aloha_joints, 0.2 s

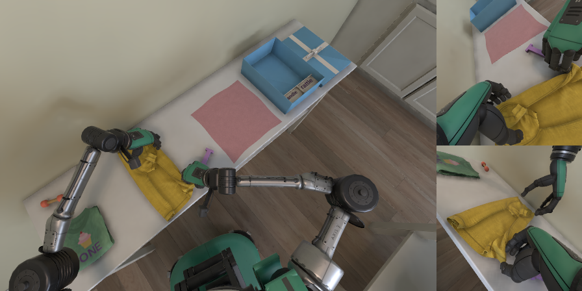R joints 118 67 -98 131 77 -51 36, 482 -101 24, -3 11 -99, 81 59 4, 21, tips 15 29 124, 21 64 125, 4 65 125, -13 63 122, -27 64 109. L joints 113 16 -81 63 96 -80 -18, 637 7 82, -11 23 -97, -41 88 25, 69, tips 15 -5 124, 21 -89 125, 4 -89 125, -13 -89 122, -27 -88 110. Torso joints 106. Base. Camera 339 -132 759, 31 -15 -94, -42 -91 1
[1.979, 0.285, -1.405, 1.100, 1.676, -1.404, -0.307, 0.72, 0.015, -0.005, 0.124, 0.021, -0.089, 0.125, 0.004, -0.089, 0.125, -0.013, -0.089, 0.122, -0.027, -0.088, 0.110, 2.063, 1.163, -1.711, 2.289, 1.337, -0.896, 0.628, 0.21, 0.015, 0.029, 0.124, 0.021, 0.064, 0.125, 0.004, 0.065, 0.125, -0.013, 0.063, 0.122, -0.027, 0.064, 0.109, 0.106, 0.000, 0.000, 0.000]

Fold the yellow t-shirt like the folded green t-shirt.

[1.979, 0.285, -1.405, 1.100, 1.677, -1.404, -0.307, 0.72, 0.015, -0.004, 0.124, 0.021, -0.089, 0.125, 0.004, -0.089, 0.125, -0.013, -0.090, 0.122, -0.028, -0.091, 0.108, 2.063, 1.163, -1.711, 2.289, 1.337, -0.896, 0.628, 0.14, 0.015, 0.036, 0.122, 0.021, 0.061, 0.124, 0.004, 0.063, 0.124, -0.012, 0.060, 0.122, -0.027, 0.062, 0.109, 0.106, 0.000, 0.000, 0.000]
